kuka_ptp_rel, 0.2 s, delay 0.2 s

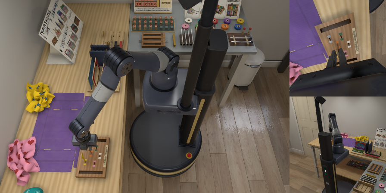R joints -49 58 69 0 53 -44, 422 411 104, 1 0 -100, -100 -5 -1, 11. Torso joints 579. Base. Camera 104 876 1293, 4 -56 -83, -100 -7 0

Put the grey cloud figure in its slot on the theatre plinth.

PTP_REL {A1 -0.06, A2 -2.16, A3 -0.02, A4 0.01, A5 2.18, A6 0.04}
